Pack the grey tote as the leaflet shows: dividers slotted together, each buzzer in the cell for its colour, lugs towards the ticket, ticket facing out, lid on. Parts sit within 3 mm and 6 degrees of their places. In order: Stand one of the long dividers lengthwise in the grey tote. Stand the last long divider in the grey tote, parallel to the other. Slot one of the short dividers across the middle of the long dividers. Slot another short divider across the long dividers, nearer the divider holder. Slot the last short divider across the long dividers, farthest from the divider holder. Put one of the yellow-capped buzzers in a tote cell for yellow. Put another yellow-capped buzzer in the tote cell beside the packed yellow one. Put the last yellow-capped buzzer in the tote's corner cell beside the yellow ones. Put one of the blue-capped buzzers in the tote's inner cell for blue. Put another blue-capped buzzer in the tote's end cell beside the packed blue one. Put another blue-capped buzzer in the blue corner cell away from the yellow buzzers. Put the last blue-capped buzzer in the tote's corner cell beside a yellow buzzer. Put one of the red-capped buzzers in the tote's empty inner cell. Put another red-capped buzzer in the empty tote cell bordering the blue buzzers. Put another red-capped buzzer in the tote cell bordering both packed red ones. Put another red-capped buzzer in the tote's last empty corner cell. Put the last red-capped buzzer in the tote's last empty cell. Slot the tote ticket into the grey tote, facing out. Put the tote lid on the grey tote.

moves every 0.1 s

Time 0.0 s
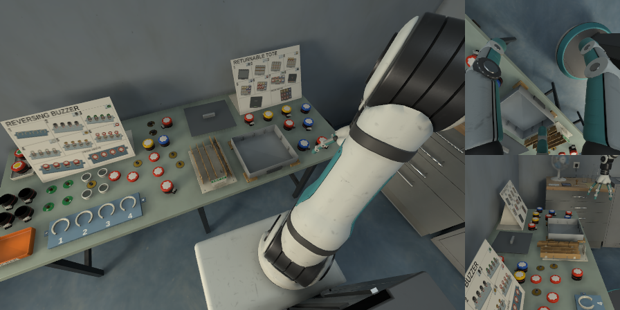C555 R600661364500600500405500467158t500410647i585472647m553573647r447573647l415472647e553533301

R500499499
R493502502t500504500i496501500m498497500r502497500l504501500
R481506506t500507500i493502500m496494500r504494500l507502500
R469510510t500510500i491503500m494492500r506492500l509503500
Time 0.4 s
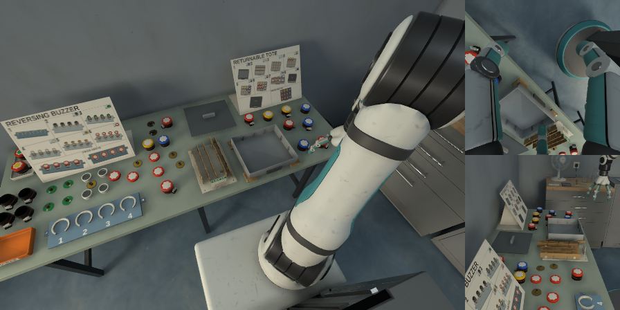C555 R594663365500600500405500467152t500416647i580474647m549568647r451568647l420474647e552533302

R459513514500499500500t500510500i491503500m494492500r506492500l509503500
R454515515t500508500i490503500m494492500r506492500l510503500
R453515516t500506500i490503500m494492500r506492500l510503500
R453515516t500505500i490504500m494491500r506491500l510504500
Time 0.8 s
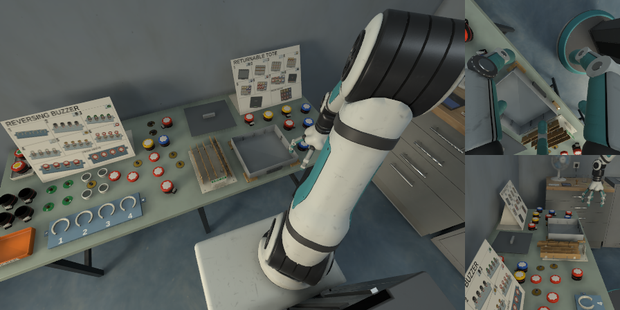C555 R575670373500600499406500467128t500427647i567478647m542558647r458558647l433478647e548534307

R453515515501499501500t500506500i490504500m494491500r506491500l510504500
R453516515t500507500i490504500m494491500r506491500l510504500
R453515516t500508500i489503500m493491500r507491500l510503500
R453515516t500508500i489503500m493491500r507491500l511503500
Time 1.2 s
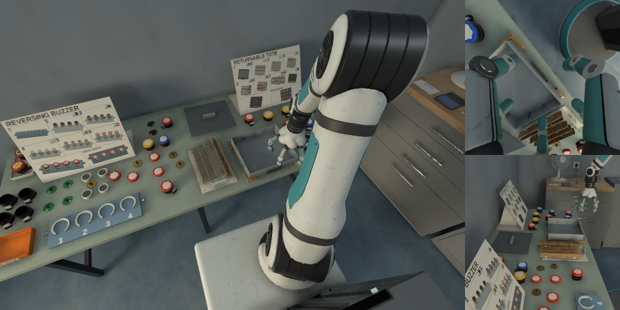C555 R554677380500600500406500466104t500436647i555482647m534547647r466547647l445482647e542536314

R454515516500499500500t500508500i489503500m493491500r507491500l511503500
R454515516t500508500i489504500m493491500r507491500l511504500
R454515516501499501500t500508500i489504500m493491500r507491500l511504500
R454515515t500509500i489504500m493491500r507491500l511504500
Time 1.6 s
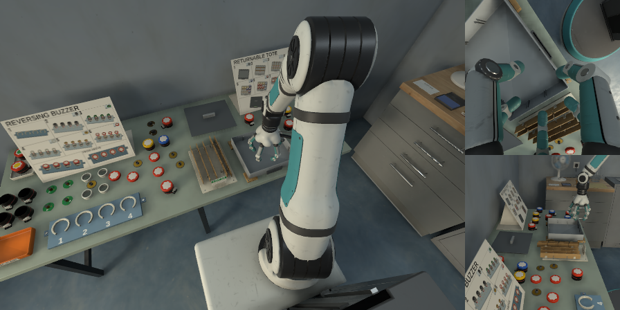C555 R533684387501600500407501464079t500446647i542487647m526536647r474536647l458487647e535541323

R454515515t500510500i489504500m493490500r507490500l511503500
R454515516t500511500i489503500m493490500r507490500l511503500
R454515516500499501500t500511499i489503499m493490499r507490499l511504499
R454515515t500511499i489503499m493490499r507490499l512504499
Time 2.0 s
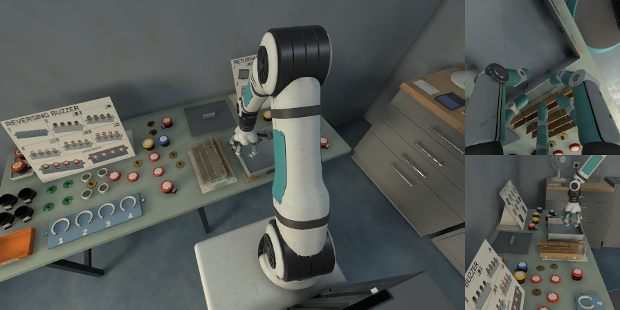C555 R512692394501600499407500464051t500459647i529490647m517524647r483524647l471491647e525548331

R454515515t500511500i489504500m493491500r507491500l511504500
R455515515t500511500i493502500m497496500r503496500l507502500
R456516515501499501500t500511500i495502500m497496500r503496500l505501500
R466518511t500511500i496501500m498497500r502497500l504501500
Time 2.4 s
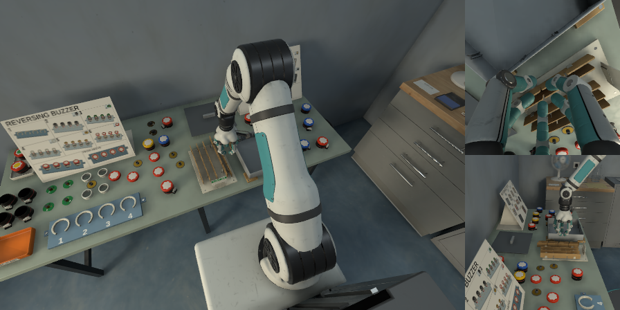C555 R492699401500600500407500463031t500473647i520493647m513518647r487518647l480493647e515557338

R482520506t500504500i498501499m499498499r501498499l502501499
R494516502t500502498i494502497m496494497r504494497l506502497
Rt500502500i499500500m499499500r501499500l501500500
R501500500t500501500r500501500l499500500
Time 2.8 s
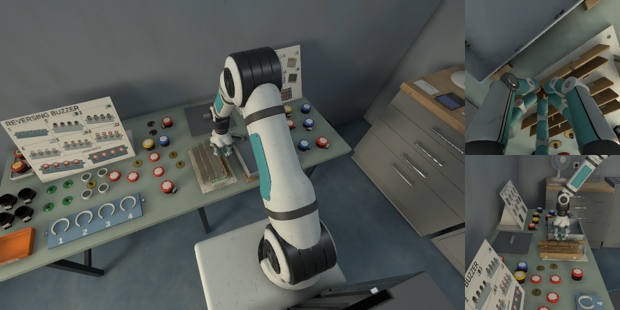C555 R489705402500600500407500463022t500478646i517494646m510514646r490514646l483494646e511562342

R501498500500500500500t500502499i498501499m499499499r501499499l502501499
Rt500503499i496501498m498497498r502497498l504501498
Rr502497499l504501499
hold
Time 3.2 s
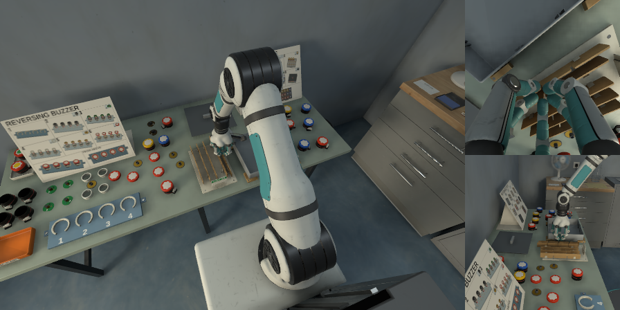C555 R489704402500600500407500463017t500481645i514495644m509512644r491512645l486495645e511562342

hold
Rt500499501i504499502m502503502r497503502l496499502
Ri502500501m501501501r499501501l498499501
Rt500501500i499501500m499499500r501499500l501500500
Rt500501501i502499501m501502501r499502501l497499501
Rm502502501
Rl497499501
hold
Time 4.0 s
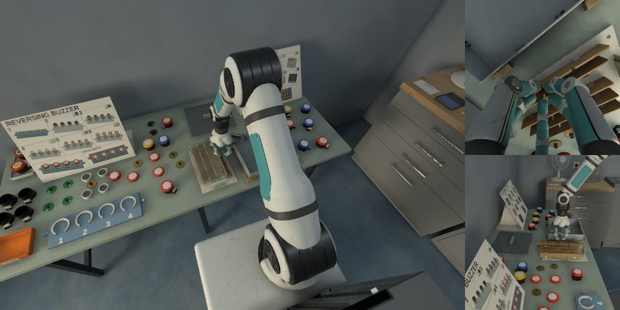C555 R489704402500600500407500463021t500481647i517494646m511515646r489515646l482494646e511562342

R502498499
hold
hold
R501501500
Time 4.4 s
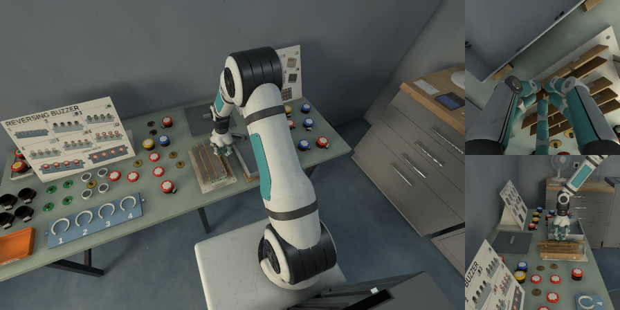C555 R489704402500600500407500463022t500481647i517494646m511515646r489515647l482494646e511562342

R501507501
R502512502
R502514501
R501513500
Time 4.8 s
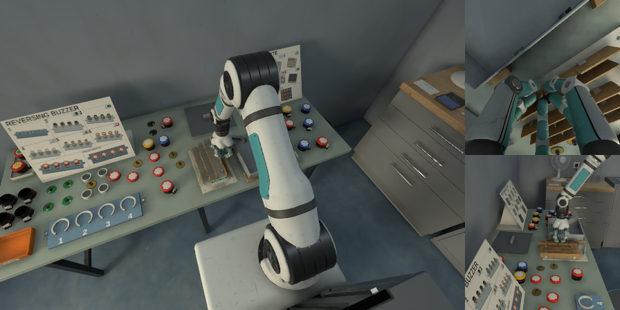C555 R490710403500600500407500463022t500481647i517494646m511515646r489515647l482494646e511566344

R501507500
R501502499
hold
Rt500503499i499501500m499499500r501499500l501501500
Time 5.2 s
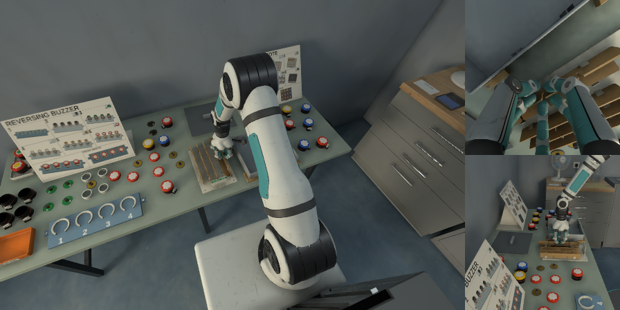C555 R490711403500600500407500463022t500481647i517494646m511515646r489515647l482494646e510567345

Rt500506499i496502500m497496500r503496500l504502500
Rt500505500
Rt500504500i495501500m497496500r503496500l505501500
Rt500501499i497501498m498498498r502497498l503501498
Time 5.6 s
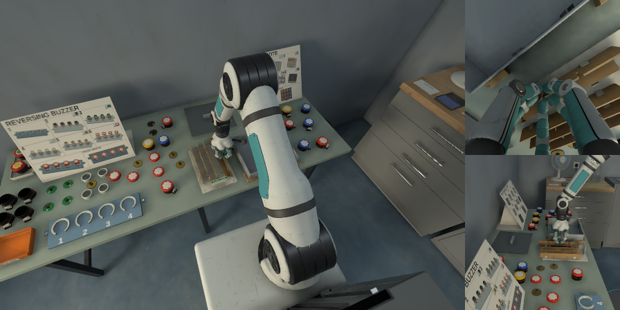C555 R490711403500600500407500463013t500487646i514495647m509512647r492512647l486495647e510567345

Rt500501498i497501497m498497497r502497497l503501497
Rt500503499i495502497m497495497r503495497l505502497
hold
Rt500502500i496502499l504502499
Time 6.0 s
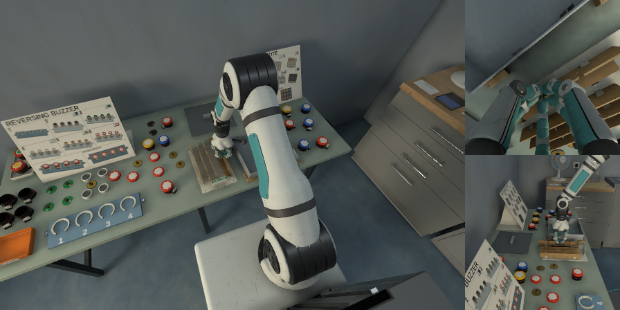C555 R490711403500600500407500463009t500489646i512495646m508511646r492511646l488495646e510567345

hold
hold
R501486500
R502473500
R505465500500503500500
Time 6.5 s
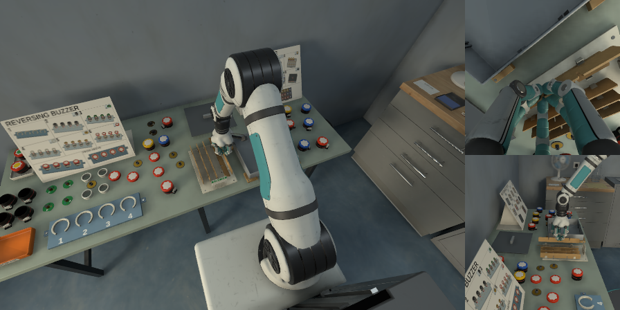C555 R490704403500600500407500463009t500489646i512495646m508511646r492511646l488495646e511563342

R511464502500509500500
R522474506500520499500
R533488509500531499500
R539497511501536499500
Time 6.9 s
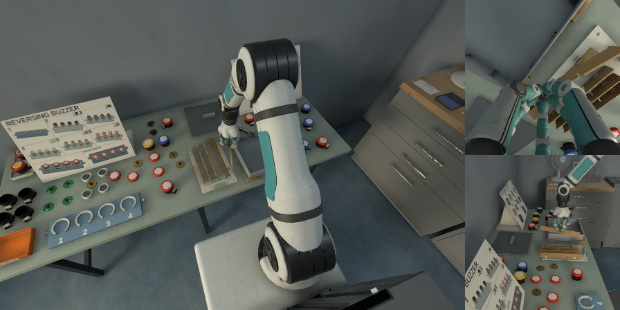C555 R501695406501600500400501499009t500489646i512495646m508511646r492511646l488495646e517557339

R540499511501536499500
R539499510501536499500
R538499511501537499500
R538499511502537499500
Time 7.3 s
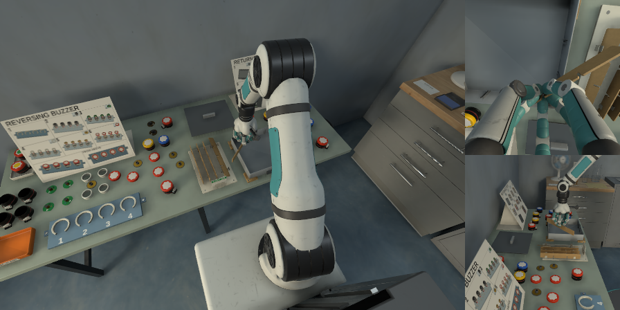C555 R517695411503600501415502553009t500489646i512495646m508511646r492511646l488495646e525558341

R539499511502536499500
R538499510502535500500
R536500510502533500500
R528503507501526499500
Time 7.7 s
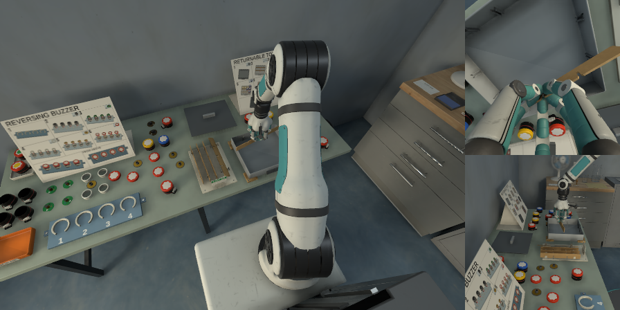C555 R533695416504600502452500588009t500489646i512495646m508511646r492511646l488495646e532559343

R518506504501518499500
R509504502501509500500
hold
hold
hold
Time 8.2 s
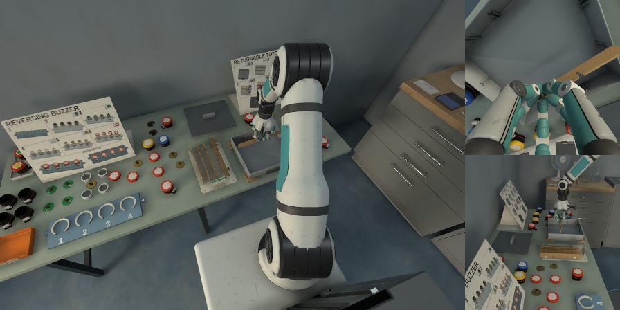C555 R537697417504600502463500593009t500489646i512495646m508511646r492511646l488495646e535561345

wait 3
R500499499
hold
hold
R498503500498501498500
R497506501496501497500
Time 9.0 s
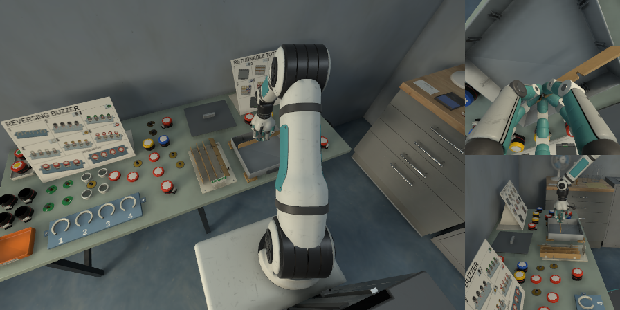C555 R536698417506600500463503593009t500489646i512495646m508511646r492511646l488495646e534562345

R497507500
R498505499
R499504499500500501500
R500504499
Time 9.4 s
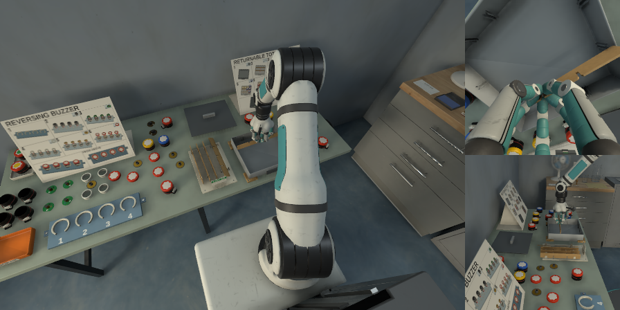C555 R535700417506600498464504593009t500489646i512495646m508511646r492511646l488495646e533564347

R500505499499500502500
R501505500499500503500
R502505500499500503500
R501507499
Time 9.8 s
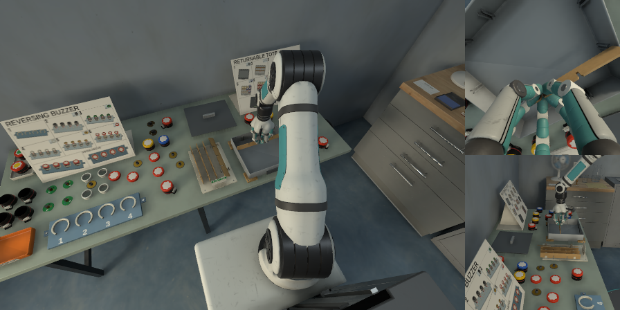C555 R536703417502600496463505593009t500489646i512495646m507511646r492511646l488495646e534567349

R501508499
R501508499
hold
R501501499
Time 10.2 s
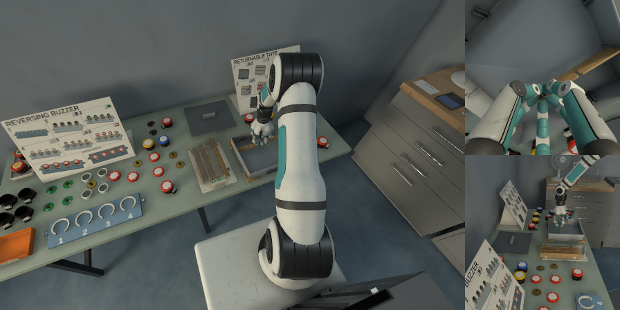C555 R536706417502600496463504593009t500489646i512495646m508511646r493511646l488495646e535569350

hold
hold
R500505500499500502500
R500511500499500503500
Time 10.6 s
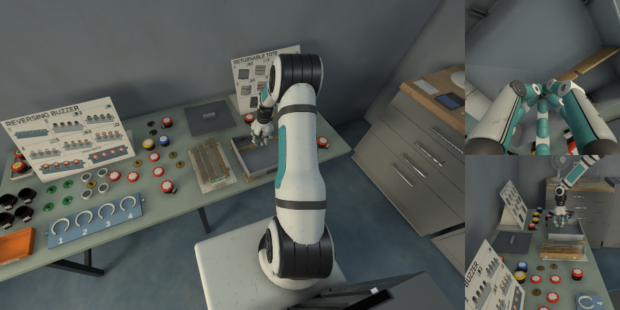C555 R536708417501600495463505593009t500489646i512495646m508511646r493511646l488495646e535570351

R501513499499501503500
R501511499499500503500m498497498
R501507498t500498499i500501499m500500499r499500499l499501499
R501502497500500501500t500492500i506499500m504505500r496505500l494500500
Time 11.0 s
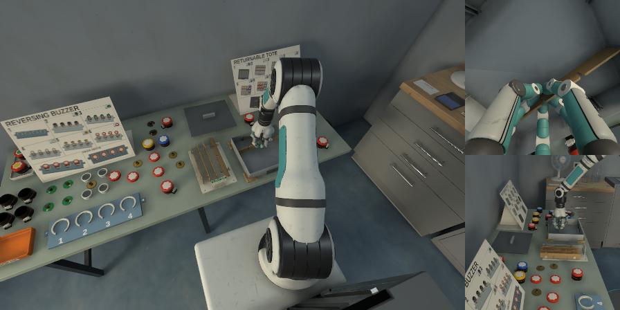C555 R536711417498600494463504593010t500487645i512495646m507511645r493511645l488494645e536573352

Rt500489501i510498501m506508501r493508501l490498501
Ri510498501m506508501r493508501l490498501
Rm504505501
Rr498502501
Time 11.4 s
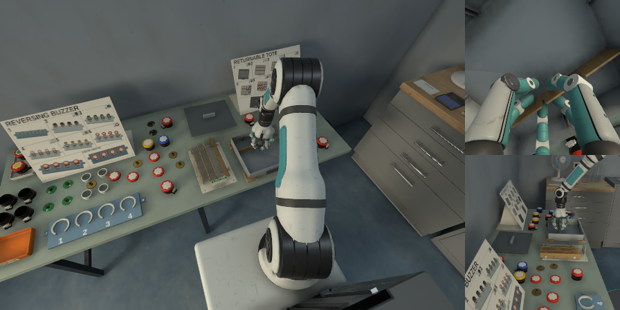C555 R536711417497600494464504593030t500477647i522493646m513519646r486519646l478493646e536573352

hold
hold
R500498499501500499500
R500497499502500498500
R499496499502500497500
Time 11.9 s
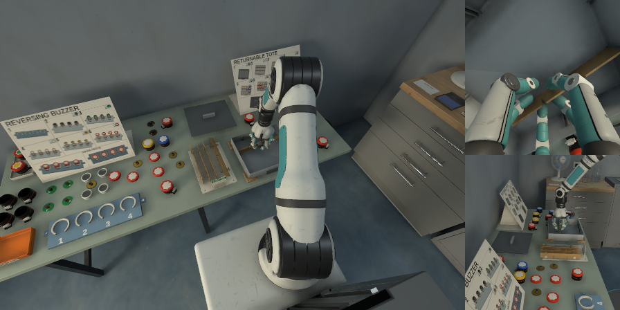C555 R536711417499600496464503593031t500477647i523492647m514519646r486519647l477492646e536572352

R499496499502500497500
R500497499502500497500
R501497499502499497500
R500497499502499497500
